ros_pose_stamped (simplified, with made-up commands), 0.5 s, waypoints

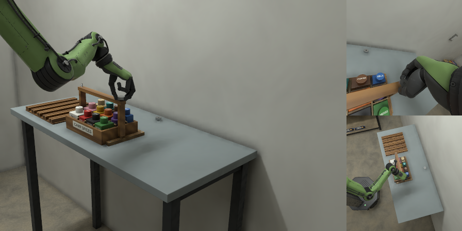R 463 -443 179, 2 2 -100, 28 -96 -2, 20, tips 15 28 124, 23 62 125, 6 64 124, -10 41 63. Base. Camera -808 -908 557, 93 19 -32, 21 -98 4
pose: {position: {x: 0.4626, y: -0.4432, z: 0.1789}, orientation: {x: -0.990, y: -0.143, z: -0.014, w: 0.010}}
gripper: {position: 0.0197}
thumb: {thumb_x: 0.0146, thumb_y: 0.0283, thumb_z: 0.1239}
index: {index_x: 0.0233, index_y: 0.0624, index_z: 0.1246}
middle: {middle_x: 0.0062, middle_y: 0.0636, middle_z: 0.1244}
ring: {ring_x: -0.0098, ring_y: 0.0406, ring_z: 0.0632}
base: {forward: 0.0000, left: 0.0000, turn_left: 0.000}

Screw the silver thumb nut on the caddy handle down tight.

pose: {position: {x: 0.4607, y: -0.4449, z: 0.1796}, orientation: {x: -0.993, y: 0.097, z: -0.046, w: 0.050}}
gripper: {position: 0.0188}
thumb: {thumb_x: 0.0144, thumb_y: 0.0275, thumb_z: 0.1234}
index: {index_x: 0.0237, index_y: 0.0631, index_z: 0.1245}
middle: {middle_x: 0.0066, middle_y: 0.0643, middle_z: 0.1242}
ring: {ring_x: -0.0098, ring_y: 0.0406, ring_z: 0.0624}
base: {forward: -0.0001, left: 0.0000, turn_left: 0.000}
